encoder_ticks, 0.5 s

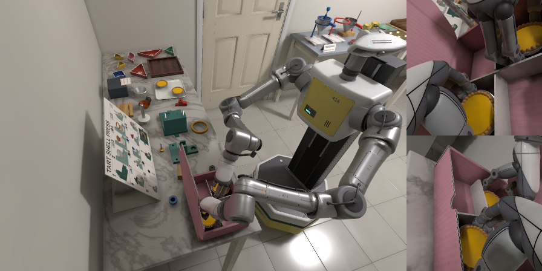R joints 60 21 -51 96 37 -80 26, 701 40 831, 11 -13 -98, 75 67 0, 60, tips 12 13 134, 26 89 135, 7 89 135, -11 45 66. L joints 69 35 -49 66 84 -64 -40, 818 130 832, 17 5 -98, -30 95 0, 57, tips 12 -10 134, 26 -83 136, 7 -84 136, -11 -45 66. Torso joints 588. Base. Camera 1034 428 1680, -36 -59 -73, -87 49 3
2731,2290,1469,3141,2470,1136,2349,60,12,13,134,26,89,135,7,89,135,-11,45,66,2835,2448,1487,2802,3009,1320,1598,57,12,-10,134,26,-83,136,7,-84,136,-11,-45,66,588,0,0,2048

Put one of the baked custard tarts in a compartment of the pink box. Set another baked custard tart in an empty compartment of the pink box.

2728,2289,1467,3140,2465,1140,2349,45,10,18,134,25,87,135,7,88,135,-11,45,66,2831,2447,1486,2802,3006,1324,1597,43,10,-15,133,26,-81,136,7,-83,135,-11,-45,66,588,0,0,2048
